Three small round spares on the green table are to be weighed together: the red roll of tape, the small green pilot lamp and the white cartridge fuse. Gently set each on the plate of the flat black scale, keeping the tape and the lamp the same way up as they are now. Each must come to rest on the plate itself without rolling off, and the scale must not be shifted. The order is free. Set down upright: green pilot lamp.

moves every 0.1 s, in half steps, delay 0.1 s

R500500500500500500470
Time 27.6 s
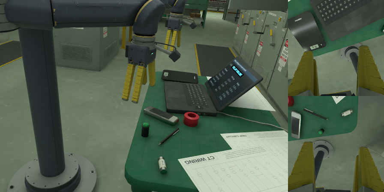C526 R502578414500600500462500407110e419518390 L543577551500600500462500407110e508529629

R505506495500498498500
R513518490497496494500
R519532483496492490500
R528544475493486485500
R533552468492482479500
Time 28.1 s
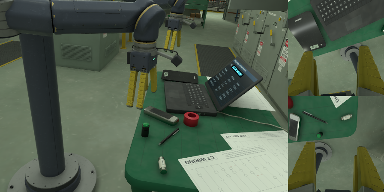C526 R506584410506600498468500405091e418524391 L543577551500600500462500407110e508529629

R537558466492480475500
R539560463493478473500
R539558463493478471500
R539558463495478470500
R539558463495478470500
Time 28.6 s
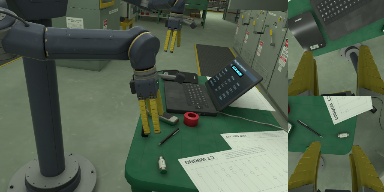C526 R516600401530595497488501401081e413538394 L543577551500600500462500407110e508529629

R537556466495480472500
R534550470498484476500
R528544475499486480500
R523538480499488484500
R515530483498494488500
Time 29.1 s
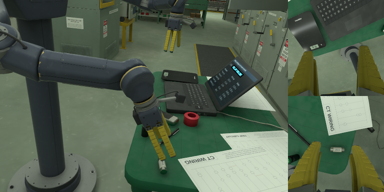C526 R525613394547588502504501400081e412547399 L543577551500600500462500407110e508529629

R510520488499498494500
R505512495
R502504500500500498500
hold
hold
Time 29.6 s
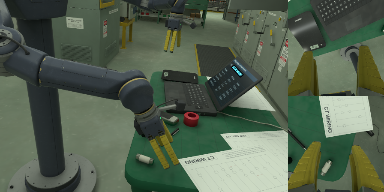C526 R526616392550587503505500400081e413548400 L543577551500600500462500407110e508529629

hold
R500500500500500500462
R490500502501504504500
R481498505499510508500
R473498510500514512500
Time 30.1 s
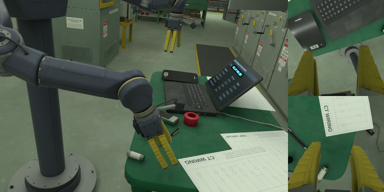C526 R524616393548588501501500400080e412548399 L543577551500600500462500407110e508529629

R466498514501518516500
R460498515501524520500
R456498517504528522500
R457498519506528523500
R456500517506528525500
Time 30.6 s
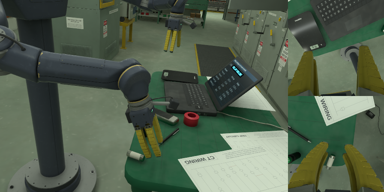C526 R513615397531595493479500402044e410546397 L543577551500600500462500407110e508529629

R460502517506524523500
R466504516507520519500
R470508513507516515500
R475510510504514512500
R483512507503508508500
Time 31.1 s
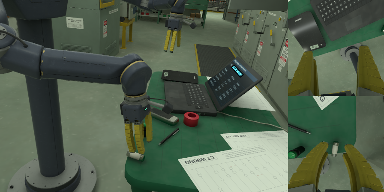C526 R504617400515599494461500408044e411545397 L543577551500600500462500407110e508529629

R488512504503504504500
hold
hold
hold
R500516502
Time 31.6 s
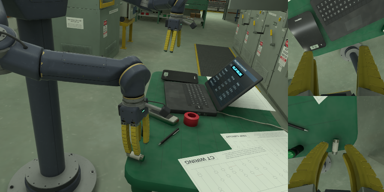C526 R503618401513599495459500409044e410546397 L543577551500600500462500407110e508529629

R498532502
R498542502
R498544500
R498534500
R498522500
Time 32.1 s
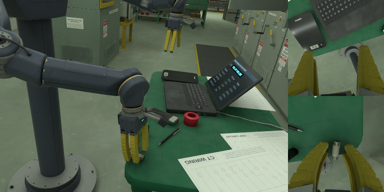C526 R502628401513599495459500409044e411550400 L543577551500600500462500407110e508529629

hold
R500504502
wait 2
R500502500500500500460
R500502500500500500460
R500500500500500500490
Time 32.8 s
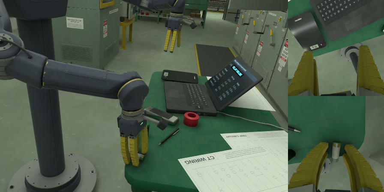C526 R502629401513599494459500409044e411551401 L543577551500600500462500407110e508529629

R500500500500500500490
R500502500500500500463
hold
R500500500
hold
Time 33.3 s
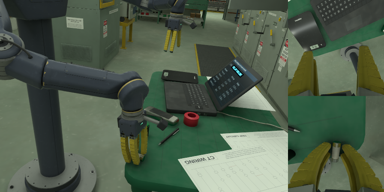C526 R502630401513599494459500409021e411551401 L543577551500600500462500407110e508529629

hold
hold
hold
hold
R500488500
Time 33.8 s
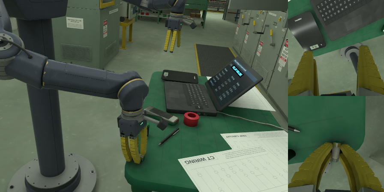C526 R502629401513599494459500409019e411551401 L543577551500600500462500407110e508529629

R500472502500498500500
R501454508e499474482
R503442516500496500500
R508434537500494500500
R510436561500492502500
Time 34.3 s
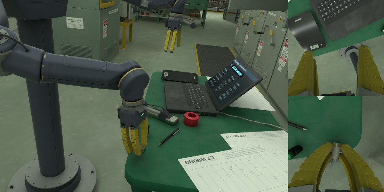C526 R503619404514599494462500408019e410545397 L543577551500600500462500407110e508529629

R515446579500490502500
R517458590500490502500
R518468598500490502500
R517476601500490500500
R517484603502490500500
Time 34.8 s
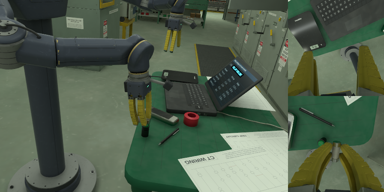C526 R506606428513599495470499405019e419542401 L543577551500600500462500407110e508529629

R517490603502488500500
R519492602500488500500
R519496602500488502500
R517500603502490502500
R517502601502490500500
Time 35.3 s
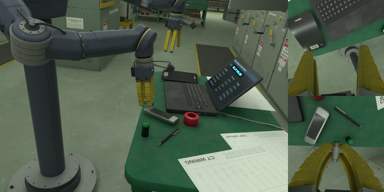C526 R511604456513599497480500402019e431543413 L543577551500600500462500407110e508529629

R517504601500488498500
R519508602500488500500
R517514603500490500500
R516520599500490500500
R516528597500490498500
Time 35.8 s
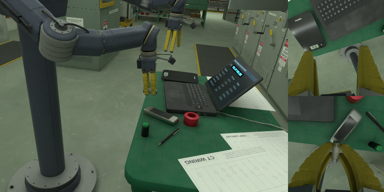C526 R515607484513599499490500400019e442546431 L543577551500600500462500407110e508529629

R515538591500490498500
R512546575502492500500
R509550553502494500500
R505548532
R503542516500498498500
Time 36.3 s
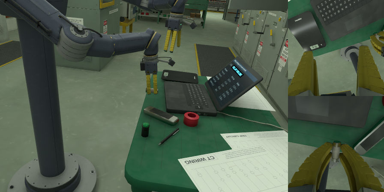C526 R518618504513599500498500400019e446552448 L543577551500600500462500407110e508529629

R501532506
R500520502
R500510500
hold
R500500500
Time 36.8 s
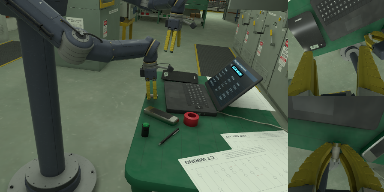C526 R519625505514599500498500400019e445555450 L543577551500600500462500407110e508529629

hold
R500502500
R500510500
R500518500
R500520500
R500516500
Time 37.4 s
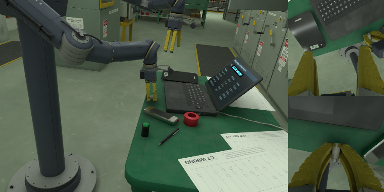C526 R519628505514599500498500400019e445556452 L543577551500600500462500407110e508529629

R500510500
R500506500
hold
hold
R500502500500500500520
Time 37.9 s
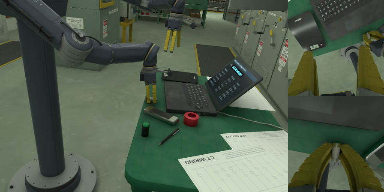C526 R519629505514599500498500400019e444557452 L543577551500600500462500407110e508529629

hold
hold
hold
hold
hold
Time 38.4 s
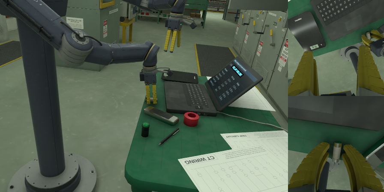C526 R519630505514599500498500400037e444557452 L543577551500600500462500407110e508529629

hold
hold
R498486500
R498468498
R489452486500504500500
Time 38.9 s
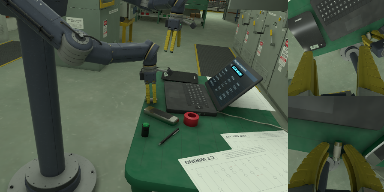C526 R518626505514599500498500400038e444556451 L543577551500600500462500407110e508529629

R477444469500508502500 L500500498500500500460
R459444450500512502500 L495504485500502500460
R444452434500516502500 L490510467500502498460
R437462423501518504500 L485514448499504496500
R434468422501518504500 L478518431499506496460
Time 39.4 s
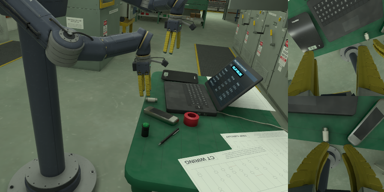C526 R507613491514599498486500401038e438551430 L541579544501600500461500408096e510531624

R432470422501518504500 L474524415497508496460e511532433
R432472420501518504500 L471528401497510494467e509540421
R434472420501520504500 L471528397497510494500e506540416
R432472420501522504500 L469528396497512494500
R432472422501522504500 L469528398495512493500
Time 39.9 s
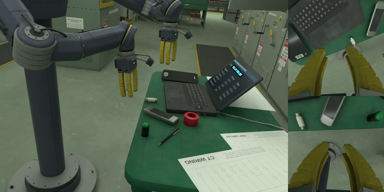C526 R489604469512599497468501405038e424546407 L534586518505600497452500412051e512540603

R432472420501520504500e438472431 L469528398495512493500
R434472420501520504500e432472434 L471528397495512493500
R432472420501522504500e431468436 L471528397495514493500
R432470420501522504500e427464439 L469530398495514493500
R432470420501520504500e424464444 L467530398495512493500
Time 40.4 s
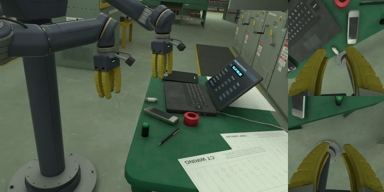C526 R471596447509599495450500413038e405537389 L526594489511599492442500419051e509549579

R432472422501520504500 L469528398495512493500
R434472422501520504500 L471528397495512493500
R434470420503518504500 L471528397493512493500e462526415
R434472422502516502500 L469528398493512493500
R442476433500514502500 L469528400495512495500
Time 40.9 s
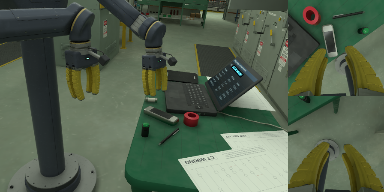C526 R453588426507600495436501423038e381527376 L518602461515598487433500426051e501555554

R452480443500512502500 L471528399495510495500
R462484454500510502500 L475526411493508495500
R468486465500506502500 L478524427495508495500
R480490477500504502500 L485524444495506497500
R487494484 L489522457495504497500
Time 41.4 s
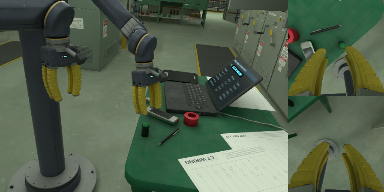C526 R443584414505600495430500429038e367521372 L511609438517597482427500431051e491555534

L494520475
R498498498 L496516487
R500500500 L499510494
hold
hold
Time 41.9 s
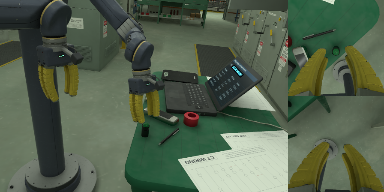C526 R442584413505600495430500429038e365520371 L510612434518597481427500432051e489556531

hold
L500520502
L500544502
L500558500
L500560500
L500548502
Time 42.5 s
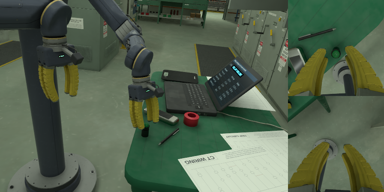C526 R442584413505600495430500429038e366520371 L510622434517597481427500432051e485559530

L502532502
L500514500
hold
hold
L500500500
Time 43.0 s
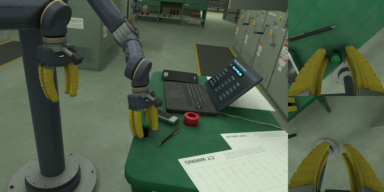C526 R442584413505600495430500429038e366520371 L510628435518597481427500432051e484560530

L500500500500500500460
L500500500500500500460
L500500500500500500460
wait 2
L500500500500500500460
L500500500500500500468
hold
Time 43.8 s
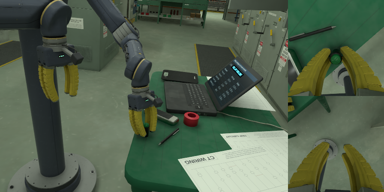C526 R442584413505600495430500429038e366520371 L510628435518597481427500432018e484560530

hold
hold
hold
hold
L500488500
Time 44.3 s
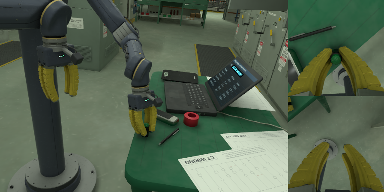C526 R442584413505600495430500429038e366520371 L510627435518597481427500432016e484560530

L502472502
L506456511500498500500
L513448528500496500500
L525452553500494502500
L534462573502492502500e544498570
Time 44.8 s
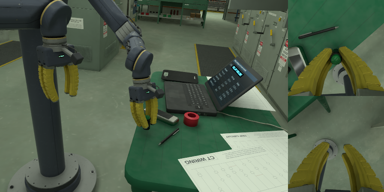C526 R442584413505600495430500429038e366520371 L512617439519596481428500430016e490560538

L541474588502490502500
L544482596500490500500
L547490598500490500500
L547496600502488502500
L545496598502488502500
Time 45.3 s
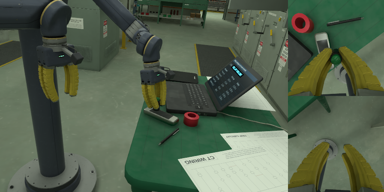C526 R442584413505600495430500429038e365520371 L523612464520596483435500424016e499561562

L545496598500488502500
L547498598500488500500
L547498598502488500500
L545496598502488500500
L545496598500488502500
